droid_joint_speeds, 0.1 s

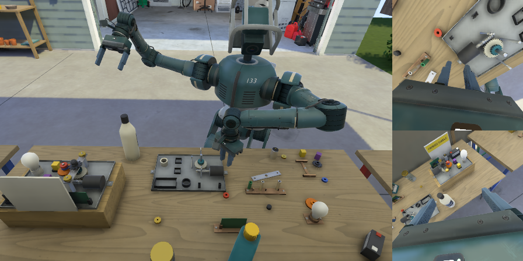R joints 118 86 -68 100 -87 92 -169, 426 -467 408, 72 7 -69, 10 -100 0, 110. L joints 108 30 -106 110 -78 78 51, 407 88 114, 0 0 -100, -41 -91 0, 30. Torso joints 323. Base. Camera 1009 275 743, -69 -38 -61, -49 87 2

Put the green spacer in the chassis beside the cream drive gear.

[0.00, 0.00, 0.00, 0.00, 0.00, 0.00, 0.00, 0.00, -0.03, 0.71, -0.08, 0.31, -0.19, 0.04, -0.85, 0.73, 0.000, 0.000, 0.000, 0.00]
